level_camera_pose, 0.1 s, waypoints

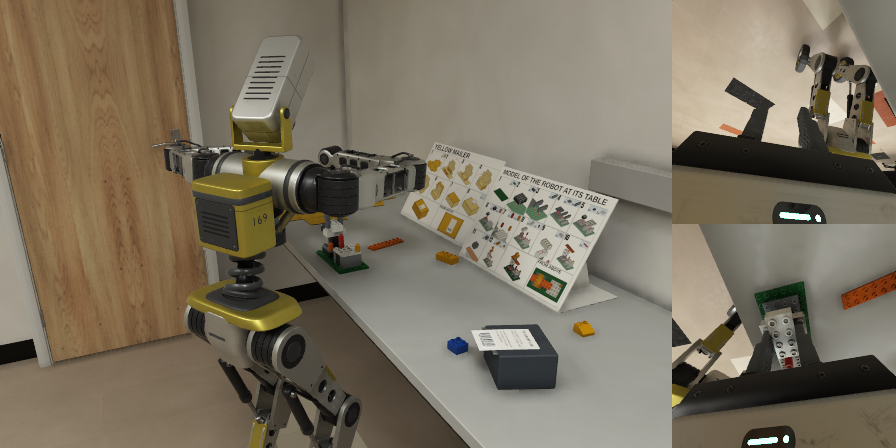R -27 536 1621, 0 100 0, 92 0 38, 30. L -285 530 1730, -25 91 -32, 79 0 -61, 40. Base. Camera 644, -1 32 95, 100 4 0
R493634655500600500592500538030 L429633683475591468579500439040 B500500500

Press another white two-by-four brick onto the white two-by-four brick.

R493637655500600501592500538000 L429633683476592468580500440040
